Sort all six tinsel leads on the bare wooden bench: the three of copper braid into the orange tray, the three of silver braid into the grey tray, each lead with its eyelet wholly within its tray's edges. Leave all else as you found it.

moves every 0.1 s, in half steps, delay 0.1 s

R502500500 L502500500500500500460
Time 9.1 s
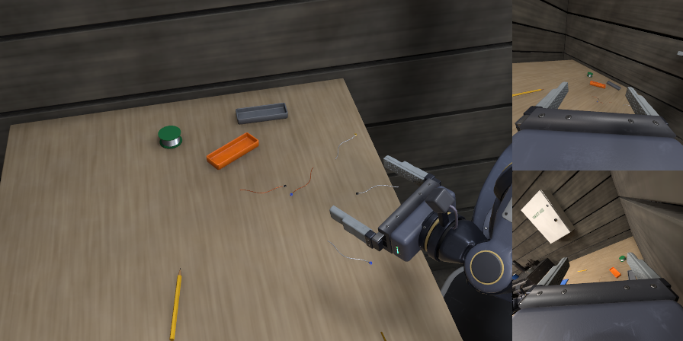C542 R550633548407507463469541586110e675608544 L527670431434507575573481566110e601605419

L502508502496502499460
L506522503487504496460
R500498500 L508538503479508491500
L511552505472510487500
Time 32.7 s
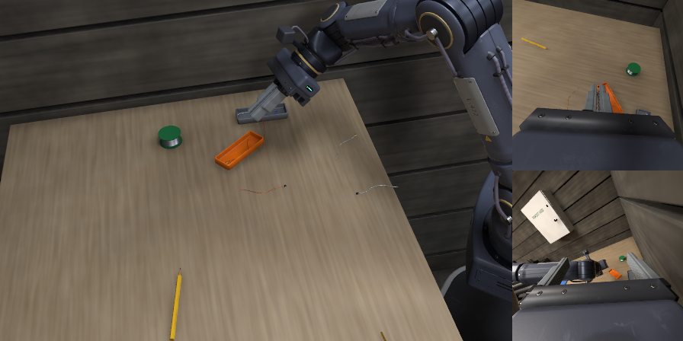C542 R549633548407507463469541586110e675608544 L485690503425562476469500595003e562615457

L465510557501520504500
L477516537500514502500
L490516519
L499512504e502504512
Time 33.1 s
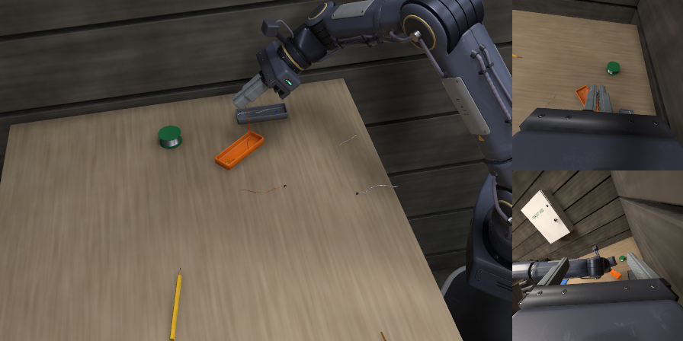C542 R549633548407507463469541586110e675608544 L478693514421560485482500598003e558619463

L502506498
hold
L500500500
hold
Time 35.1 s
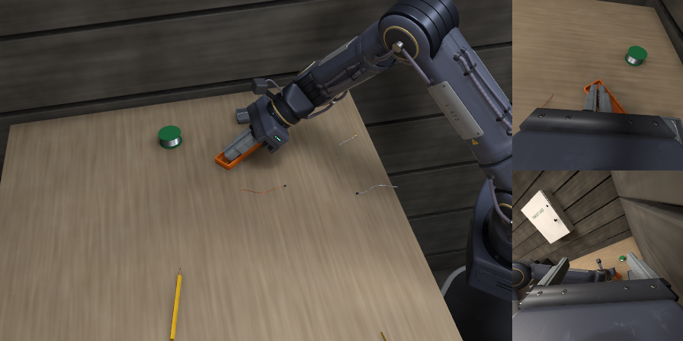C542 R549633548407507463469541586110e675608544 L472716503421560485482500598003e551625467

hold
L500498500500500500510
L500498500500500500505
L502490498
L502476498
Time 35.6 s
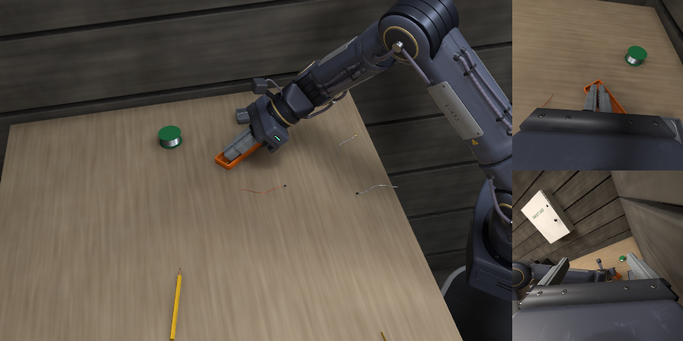C542 R549633548407507463469541586110e675608544 L472716503421560485482500598010e551625467

L509462493
L520454485500496500500
L543460470502488498507
L565476453501482496500
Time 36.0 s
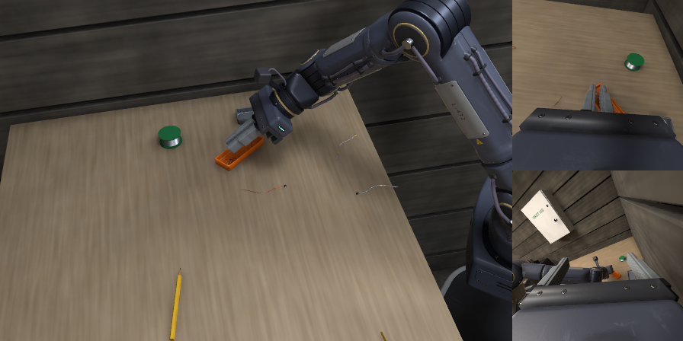C542 R549633548407507463469541586110e675608544 L475708501422560484480500598007e554621463

L581490441501478496500
L587500436501476496500
L583506439501476496500
L576510446501478496500
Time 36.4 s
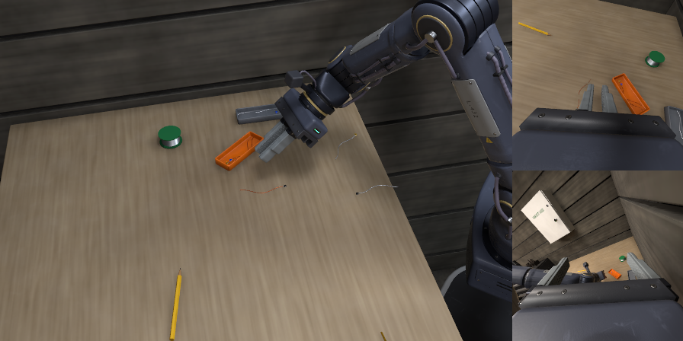C542 R549633548407507463469541586110e675608544 L491706489427563473465499594014e561615457

L553520461499484496500
L525530479500490498500
L505536489
L495530495
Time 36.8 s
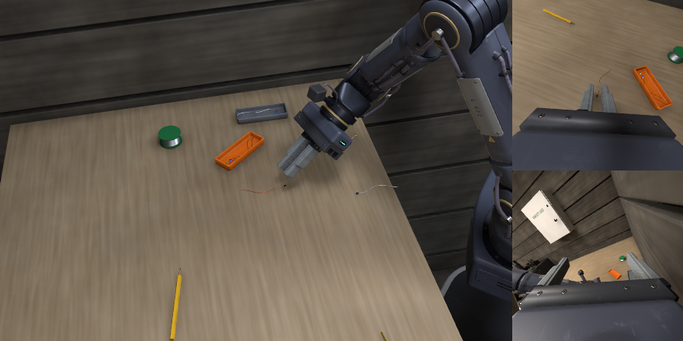C542 R549633548407507463469541586110e675608544 L500711483431564466456500590014e563614455

L496522497
L498512498
L500508500
L500502500
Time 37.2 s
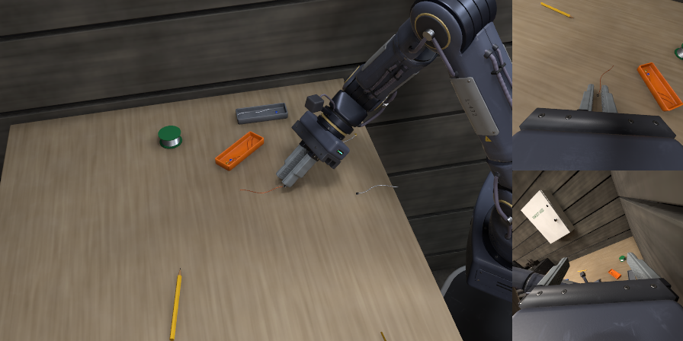C542 R549633548407507463469541586110e675608544 L499716482431564466456500590014e560616459

hold
hold
hold
L500510500
L498518502500500500486
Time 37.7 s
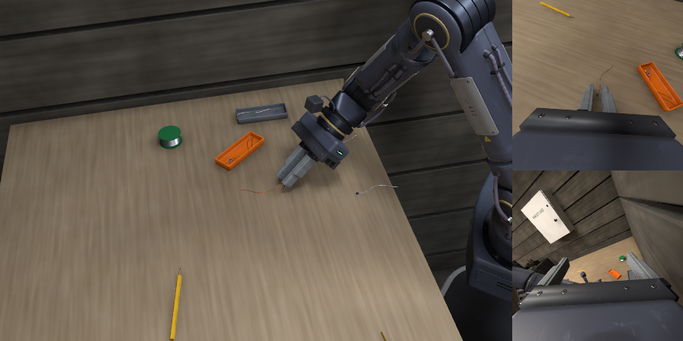C542 R549633548407507463469541586110e675608544 L499716482431564466456500590014e560616459

L498514500
hold
L502500498
hold
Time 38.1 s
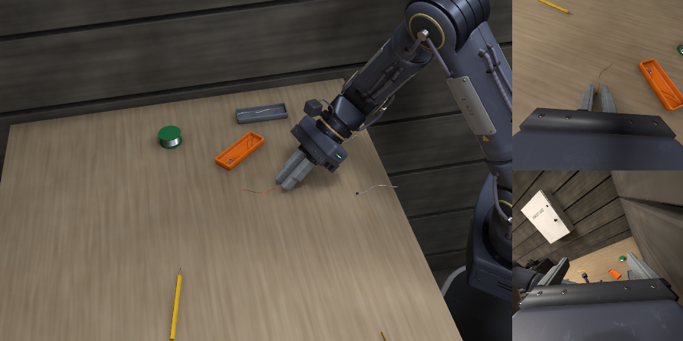C542 R549633548407507463469541586110e675608544 L499718483431564466456500590014e559617461

hold
L500496500
L500474500
L502446498
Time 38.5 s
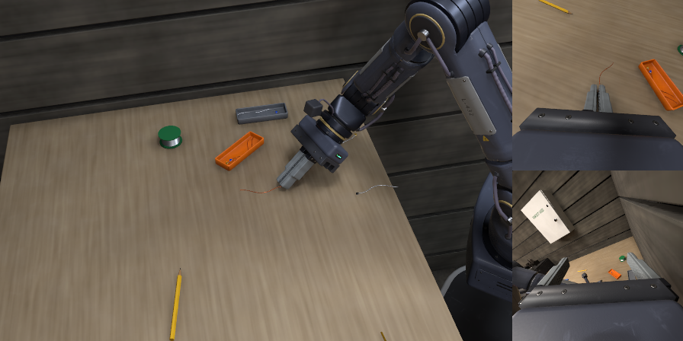C542 R549633548407507463469541586110e675608544 L499718483431564466456500590003e559617461

L502416498
L498400500
L482398514
L461412529498496502500
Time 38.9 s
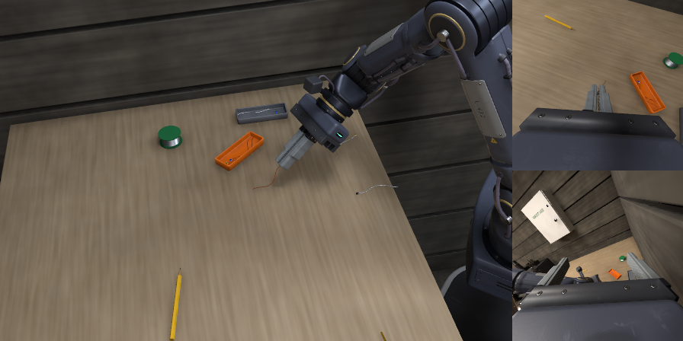C542 R549633548407507463469541586110e675608544 L498703483431564467456500590003e565612451

L439448546497494504500
L423478560497494506500
L423496558499496506500
L432500551499496506500
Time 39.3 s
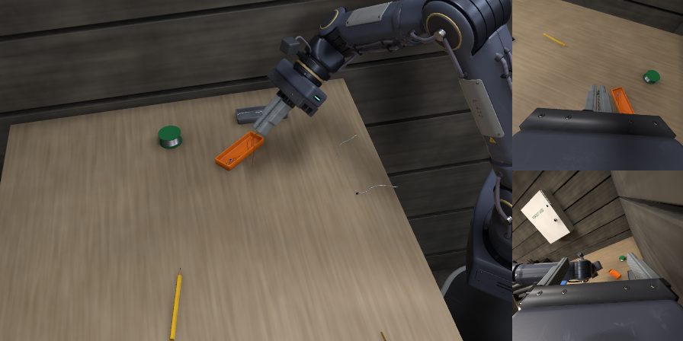C542 R549633548407507464469541586110e675608544 L487691492431562463453501588003e562614456

L450508537
L469514522
L485514510500500502500
L496512502
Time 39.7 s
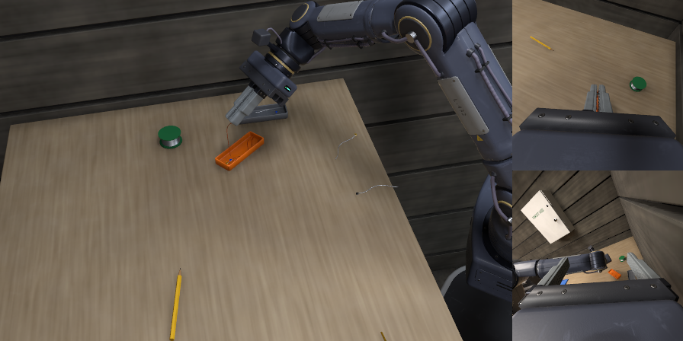C542 R549633548407507463469541586110e675608544 L475692500431560461451500587003e556621466

L500508500
hold
hold
hold
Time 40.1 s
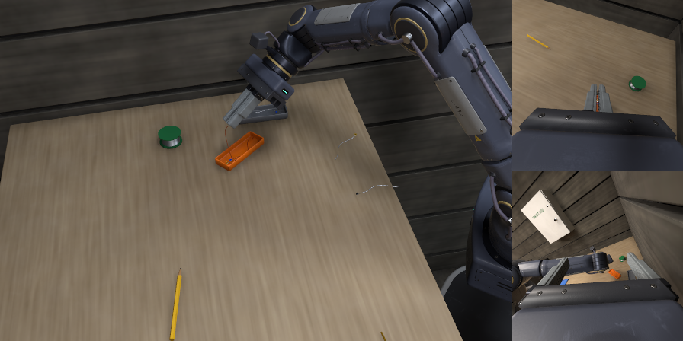C542 R549633548407507463469541586110e675608544 L475694501430560461451500587003e555622467

hold
hold
hold
hold
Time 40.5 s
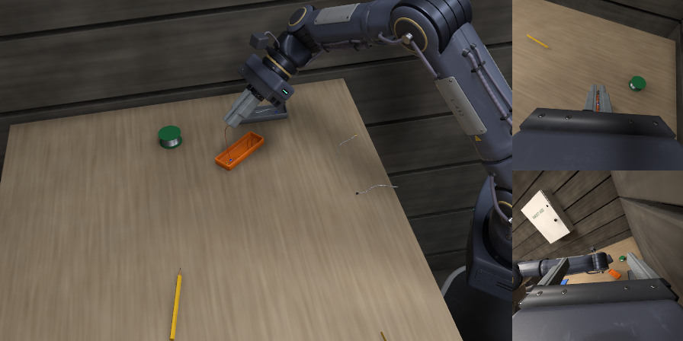C542 R549633548407507463469541586110e675608544 L475694501430560461451500587003e555622467

hold
hold
hold
hold
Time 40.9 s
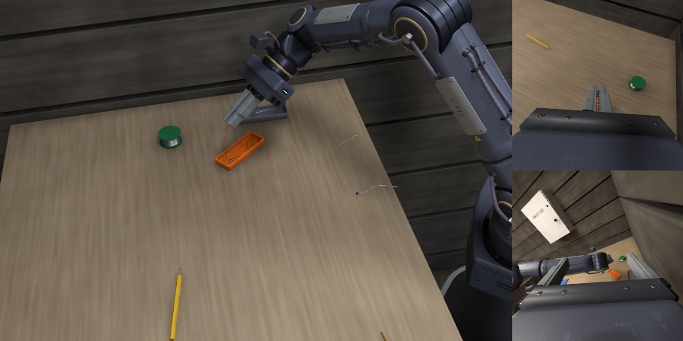C542 R549633548407507463469541586110e675608544 L475694501430560461451500587003e555622467

hold
hold
hold
hold
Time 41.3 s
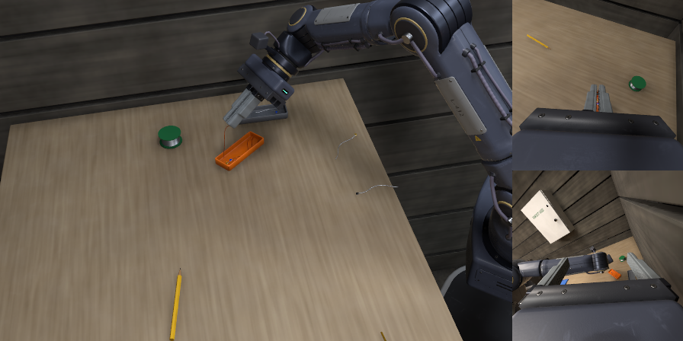C542 R549633548407507463469541586110e675608544 L475694501430560461451500587003e555622467

L504518503
L509536511
L522544527
L534538546
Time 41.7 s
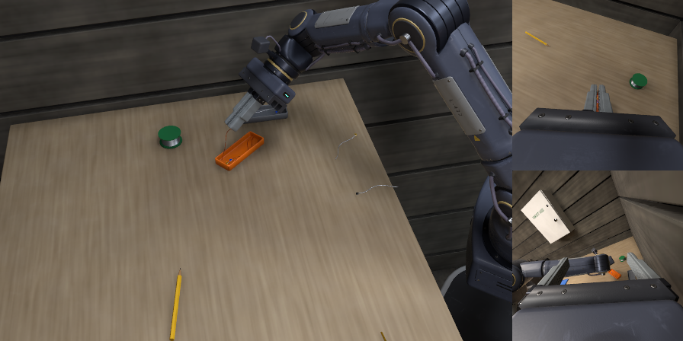C542 R549633548407507463469541586110e675608544 L475698502430560461451500587003e555624469

L544534557
L541532553
L529542539
L515550522
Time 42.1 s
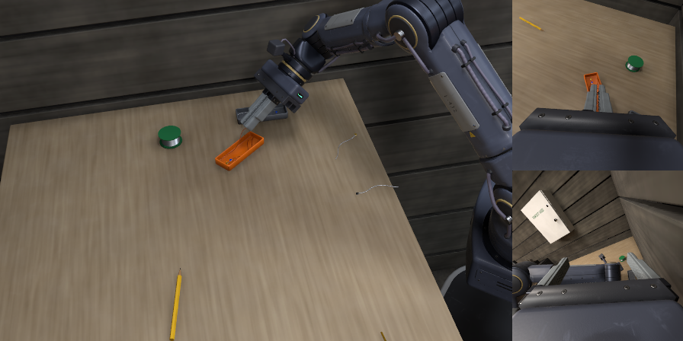C542 R549633548407507463469541586110e675608544 L483706513430560461451500587003e556628478

L501544506e497522527
L495532495
L497516490
hold
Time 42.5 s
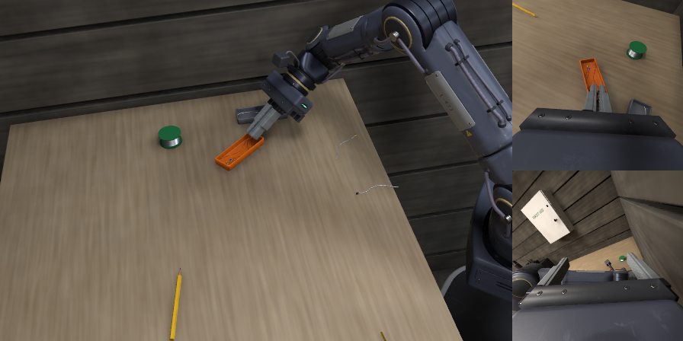C542 R549633548407507463469541586110e675608544 L484715515430560461451500587003e555632483

L500498498
hold
L500498498500500500510
L502498498500500500505
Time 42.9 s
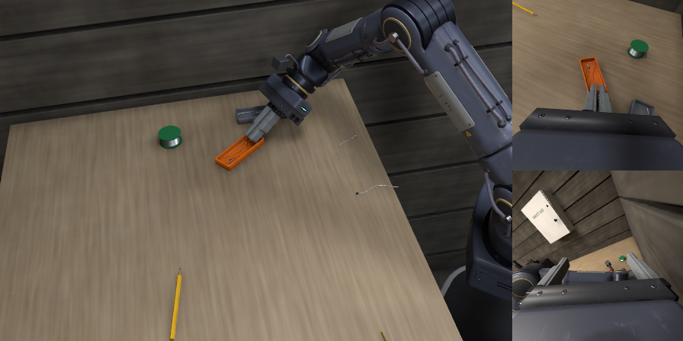C542 R549633548407507463469541586110e675608544 L484715515430560461451500587003e555633483

L502496498
L502486498
L504472499
L516458500
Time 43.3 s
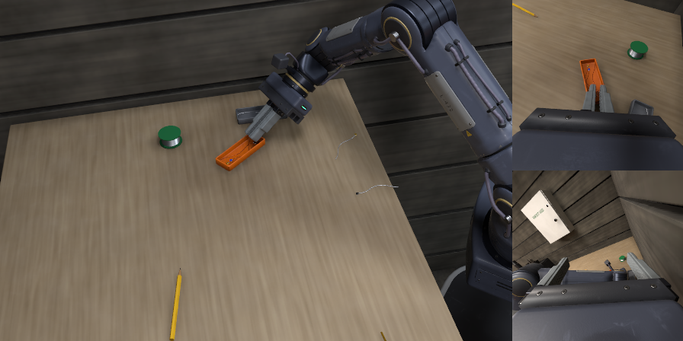C542 R549633548407507463469541586110e675608544 L484714515430560461451500587007e555632483

L534454502500504500507
L563466502502508498500
L587484503502510498500
L597496504502510498500
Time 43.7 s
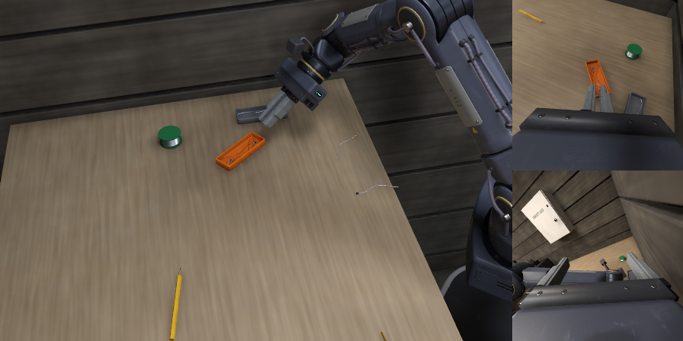C542 R549633548407507463469541586110e675608544 L494706515429561464454500589013e559626479

L599500505501510496500
L601500505501512496500
L601500503501512496500
L603502503501512496500
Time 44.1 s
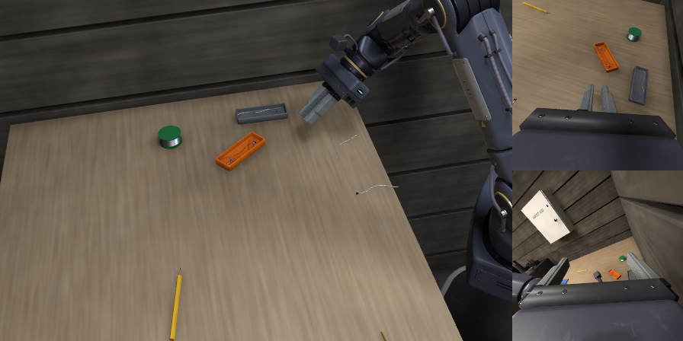C542 R549633548407507463469541586110e675608544 L514706517428563471462499593014e568619476

L601504503499510496500
L589506505499508496500
L575512504501508496500
L544524500
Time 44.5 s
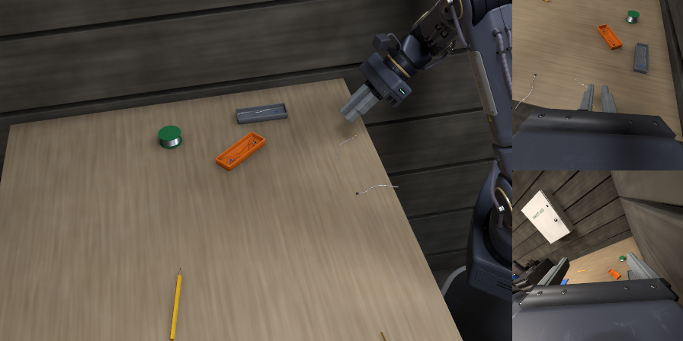C542 R550633548407507463469541586110e675608544 L534707518427565477469500595014e575616475

L516534498500502500500
L498532498
L494524499
L496516499
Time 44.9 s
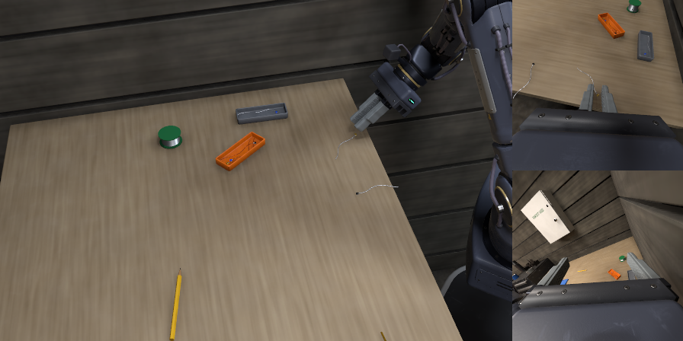C542 R549633548407507463469541586110e675608544 L538714518427565478471500596014e576617479

L498510498
L498504498
hold
hold
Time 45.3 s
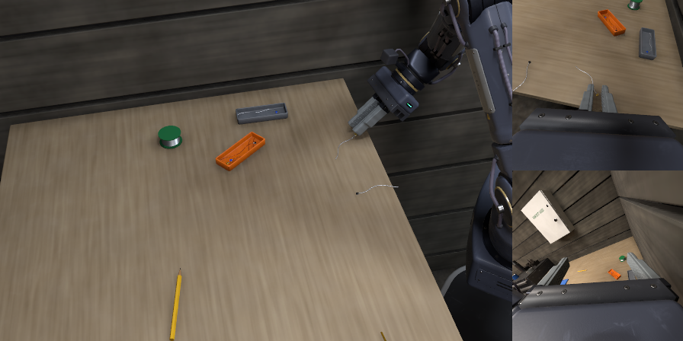C542 R549633548407507463469541586110e675608544 L537716518427565478471500596014e576618480

hold
L500510500
L500518500500500500486
L498514500
L500504498
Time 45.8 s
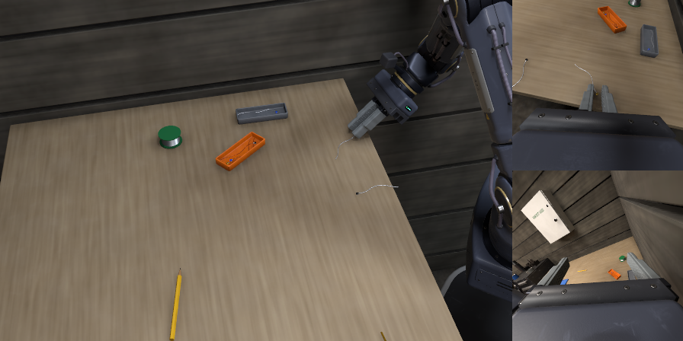C542 R549633548407507463469541586110e675608544 L537718519427565478471500596014e576620482

L500500498
hold
hold
L500496498
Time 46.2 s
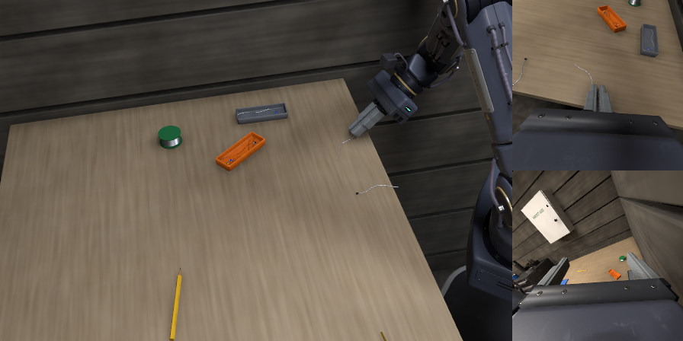C542 R550633548407507463469541586110e675608544 L537718519427565478471500596003e575620482

L500474498
L500444498
L502414498
L498398498
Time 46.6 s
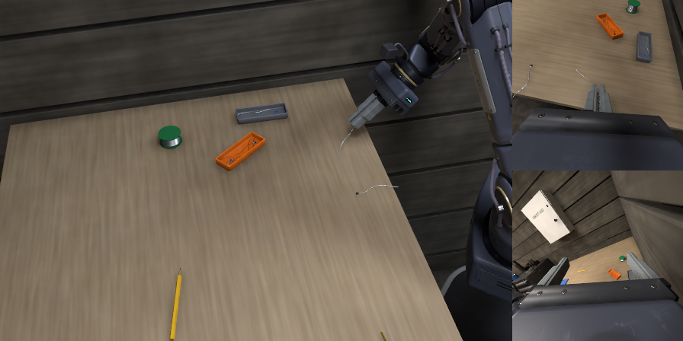C542 R549633548407507463469541586110e675608544 L537711519427565478471500596003e576617478

L475398507500506500500
L448416517500514502500
L417448527499522504500
L397476533499528506500
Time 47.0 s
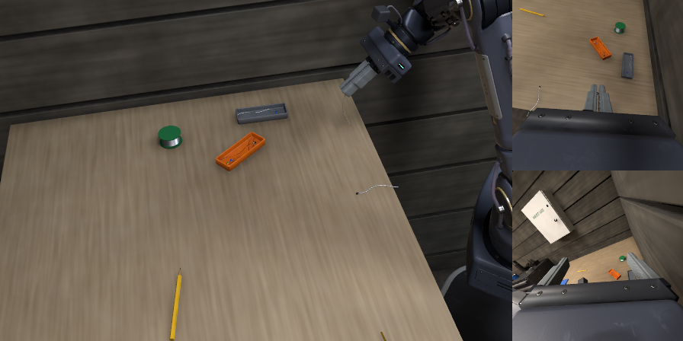C542 R549633548407507463469541586110e675608544 L529692522426565483478500597003e576612466

L390494536501530506500
L388498539501532506500
L386500539501532506500
L390500538501532506500
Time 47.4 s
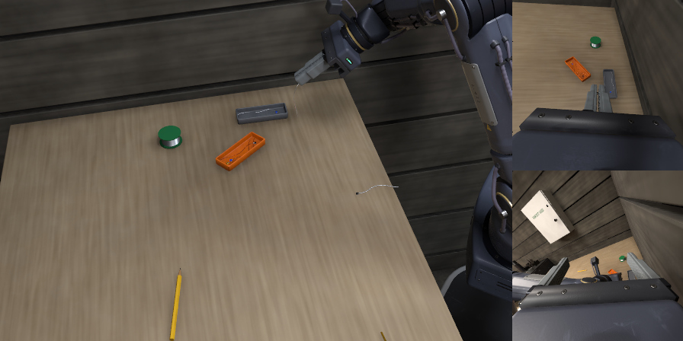C542 R549633548407507463469541586110e675608544 L506690529422562498498501600003e569614464

L402500535503530506500
L417502531502526504500
L436510522502518502500
L460516515502512502500
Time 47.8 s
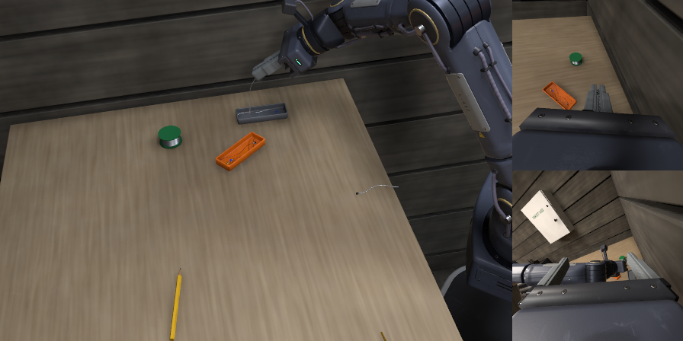C542 R549633548407507463469541586110e675608544 L486691536421560514517500598003e561618464

L483516508
L496512502
hold
L502502498
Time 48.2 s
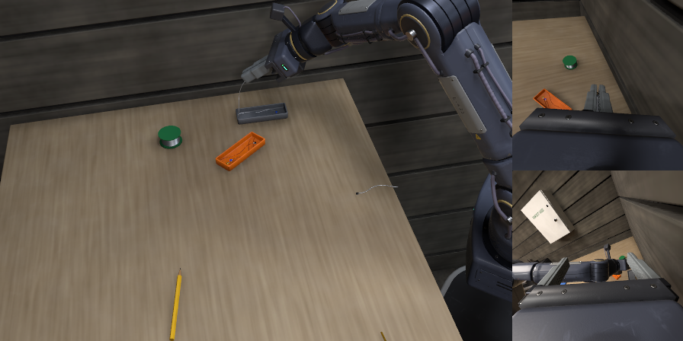C542 R549633548407507463469541586110e675608544 L482694538421559517521500598003e557620466

hold
L502500498
hold
hold
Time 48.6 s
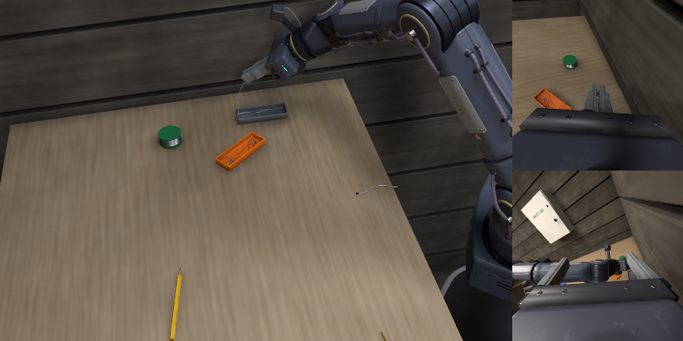C542 R549633548407507463469541586110e675608544 L482694538421559517521500598003e557620466

hold
hold
hold
hold
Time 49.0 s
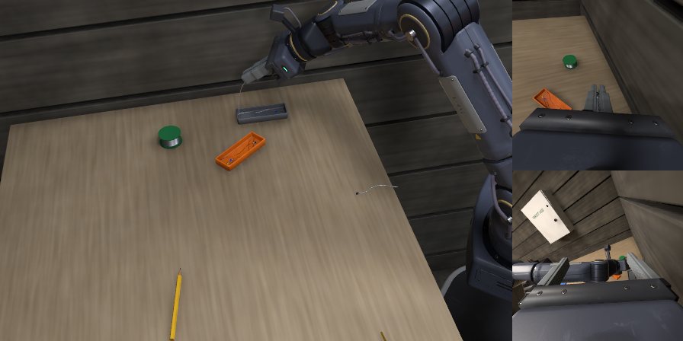C542 R549633548407507463469541586110e675608544 L482694538421559517521500598003e557620466

hold
hold
hold
hold
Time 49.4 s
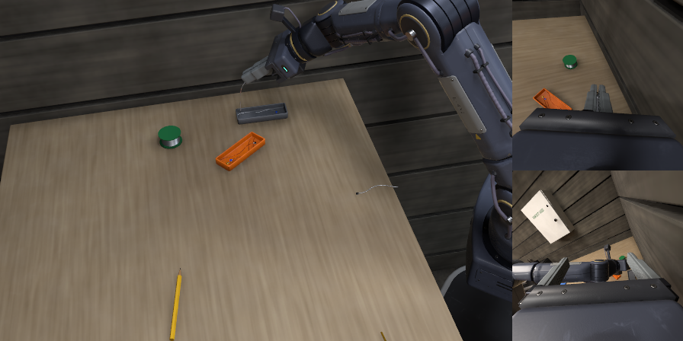C542 R549633548407507463469541586110e675608544 L482694538421559517521500598003e557620466

hold
hold
hold
hold
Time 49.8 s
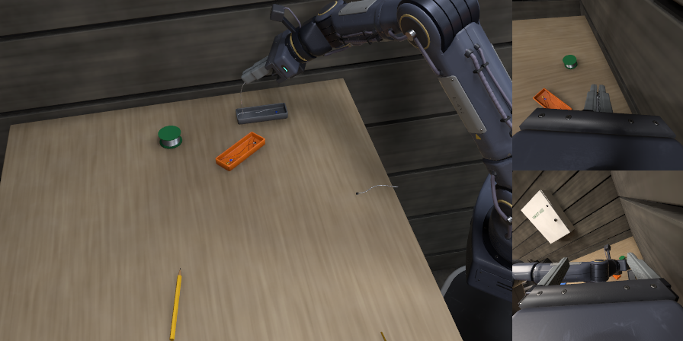C542 R549633548407507463469541586110e675608544 L482694538421559517521500598003e557620466

hold
hold
hold
hold
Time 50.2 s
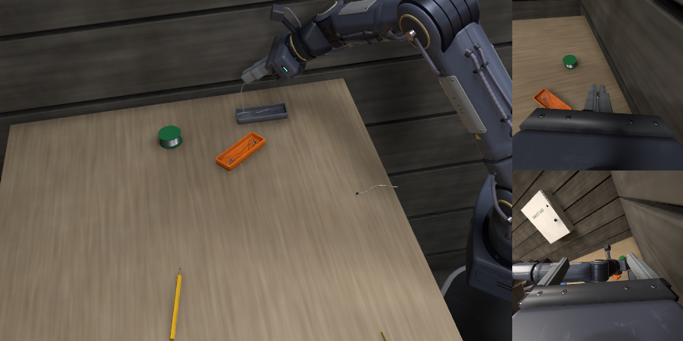C542 R549633548407507463469541586110e675608544 L482694538421559517521500598003e557620466

hold
hold
hold
hold
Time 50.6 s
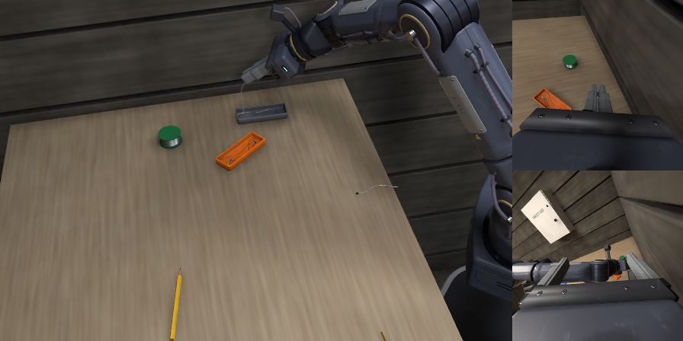C542 R549633548407507463469541586110e675608544 L482694538421559517521500598003e557620466

hold
hold
L508518499
L518536502500502500500
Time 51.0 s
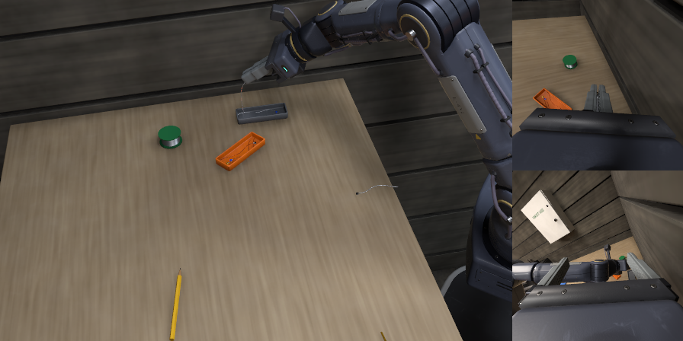C542 R549633548407507463469541586110e675608544 L482694538421559517521499598003e557620466

L539544505
L555538507
L568536507
L565534506
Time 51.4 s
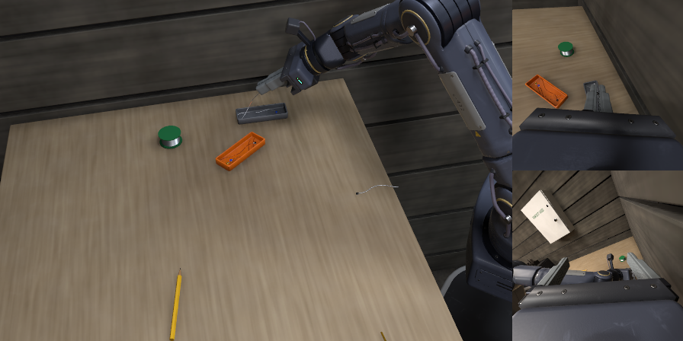C542 R549633548407507463469541586110e675608544 L491703539421559518522500598003e559621470

L547542504
L524550501
L504546498
L494532497
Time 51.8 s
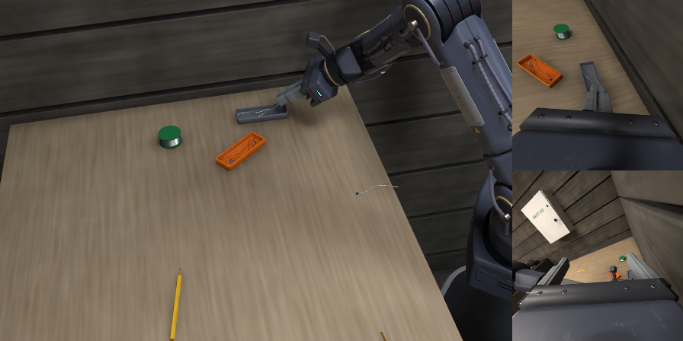C542 R549633548407507463469541586110e675608544 L499712540421559518522500598003e561623475

L494516497
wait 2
L500498498500500500510
L500498498500500500505
L500496498
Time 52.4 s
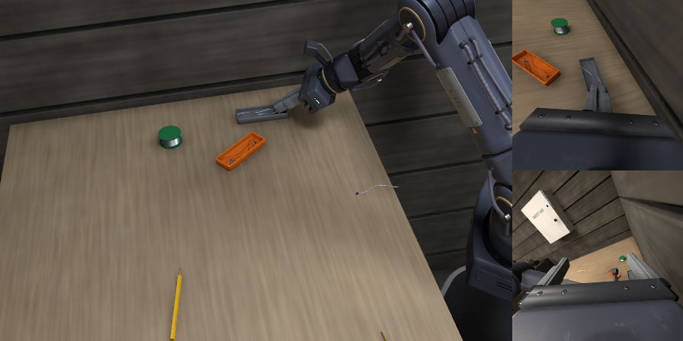C542 R549633548407507463469541586110e675608544 L498716540421559518522500598003e559625477

L500484498
L501470496
L510458483500496500500
L521454463500490498507
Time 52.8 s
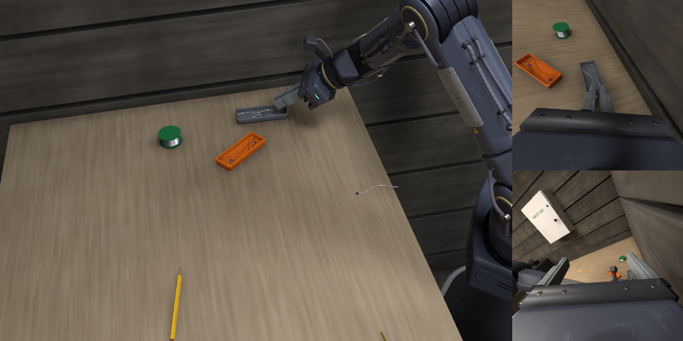C542 R549633548407507463469541586110e675608544 L498712540421559518522500598007e560623475

L536466435500484498500
L547484413499478496500
L554494400499474494500
L554498402499474494500
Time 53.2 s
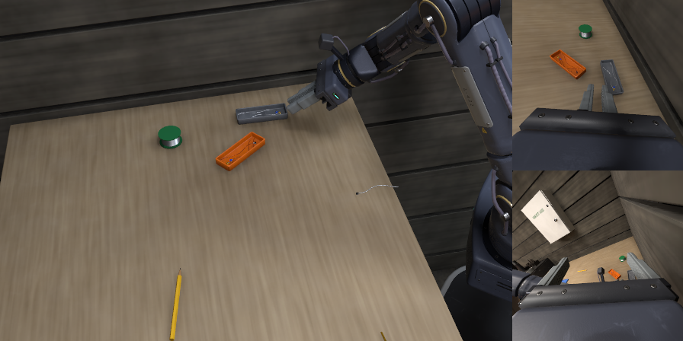C542 R550633548407507463469541586110e675608544 L506706525421561507509499600014e564617467

L556502400499474494500
L555502398499474494500
L555502398499474494500
L555502398499474496500
